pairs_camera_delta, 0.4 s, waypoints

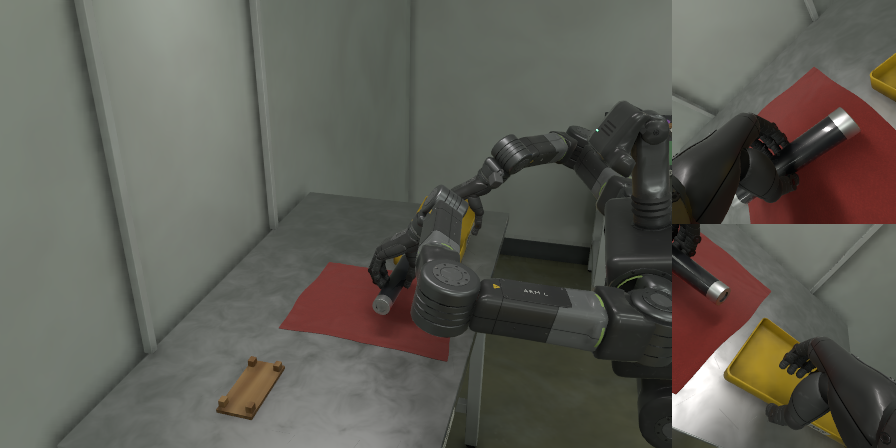R 305 11 1594, 4 90 43, -93 -12 34, 52, tips 15 13 124, 21 80 126, 4 80 125, -12 81 122, -28 83 109. L 130 123 1418, 3 90 43, 92 14 -37, 32, tips 14 -22 124, 22 -69 125, 4 -70 125, -13 -70 121, -29 -66 109. Base. Camera 793, -4 -90 -43

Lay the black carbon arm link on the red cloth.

R: position x=-1 y=+0 z=+0 rotation rx=+0.1 ry=+0.0 rz=+0.0 grip=+1 thumb thumb_x=+0 thumb_y=+0 thumb_z=+0 index index_x=+0 index_y=+0 index_z=+0 middle middle_x=+0 middle_y=+0 middle_z=+0 little little_x=+0 little_y=+0 little_z=+0 | L: position x=+2 y=+36 z=+17 rotation rx=-0.2 ry=+0.2 rz=-0.3 grip=-15 thumb thumb_x=+0 thumb_y=-28 thumb_z=-9 index index_x=-1 index_y=+16 index_z=-5 middle middle_x=+0 middle_y=+8 middle_z=-3 ring ring_x=+0 ring_y=+4 ring_z=+0 little little_x=+0 little_y=+1 little_z=+0 | base forward=+0 left=+0 turn_left=+0.0
